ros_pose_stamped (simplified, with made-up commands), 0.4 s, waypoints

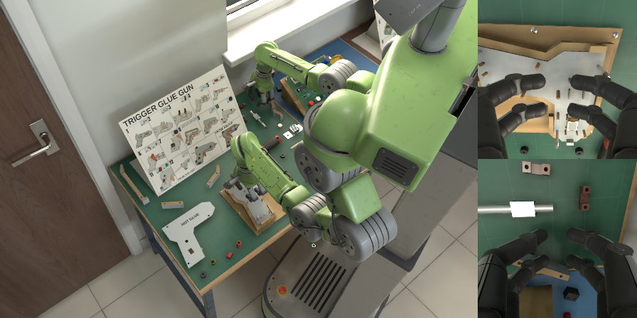R 575 -281 792, 10 -2 -100, 96 -28 10, 20, tips 18 -18 147, 18 18 146, -18 18 146, -18 -18 146. L 358 87 795, -1 -5 -100, 97 -26 0, 25, tips 18 21 131, 18 -20 131, -18 -20 130, -18 20 130. Base. Camera -67 696 2009, 35 -46 -81, -80 -60 0
right_pose: {position: {x: 0.5747, y: -0.2808, z: 0.7923}, orientation: {x: 0.799, y: 0.600, z: 0.033, w: 0.037}}
right_gripper: {position: 0.0200}
right_thumb: {thumb_x: 0.0184, thumb_y: -0.0179, thumb_z: 0.1467}
right_index: {index_x: 0.0184, index_y: 0.0181, index_z: 0.1464}
right_middle: {middle_x: -0.0184, middle_y: 0.0180, middle_z: 0.1464}
right_ring: {ring_x: -0.0184, ring_y: -0.0180, ring_z: 0.1464}
left_pose: {position: {x: 0.3583, y: 0.0871, z: 0.7947}, orientation: {x: 0.792, y: 0.610, z: -0.022, w: 0.017}}
left_gripper: {position: 0.0247}
left_thumb: {thumb_x: 0.0184, thumb_y: 0.0205, thumb_z: 0.1309}
left_index: {index_x: 0.0184, index_y: -0.0202, index_z: 0.1307}
left_middle: {middle_x: -0.0184, middle_y: -0.0195, middle_z: 0.1302}
left_ring: {ring_x: -0.0184, ring_y: 0.0198, ring_z: 0.1302}
base: {forward: 0.0000, left: 0.0000, turn_left: 0.000}

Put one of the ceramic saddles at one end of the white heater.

right_pose: {position: {x: 0.6215, y: -0.2693, z: 0.7889}, orientation: {x: 0.798, y: 0.600, z: 0.031, w: 0.041}}
right_thumb: {thumb_x: 0.0184, thumb_y: -0.0180, thumb_z: 0.1467}
right_index: {index_x: 0.0184, index_y: 0.0181, index_z: 0.1470}
right_middle: {middle_x: -0.0184, middle_y: 0.0178, middle_z: 0.1468}
right_ring: {ring_x: -0.0184, ring_y: -0.0178, ring_z: 0.1468}
left_pose: {position: {x: 0.3583, y: 0.0870, z: 0.7948}, orientation: {x: 0.792, y: 0.610, z: -0.021, w: 0.017}}
left_thumb: {thumb_x: 0.0184, thumb_y: 0.0204, thumb_z: 0.1309}
left_index: {index_x: 0.0184, index_y: -0.0201, index_z: 0.1308}
left_middle: {middle_x: -0.0184, middle_y: -0.0191, middle_z: 0.1299}
left_ring: {ring_x: -0.0184, ring_y: 0.0200, ring_z: 0.1302}
base: {forward: -0.0001, left: 0.0000, turn_left: 0.000}
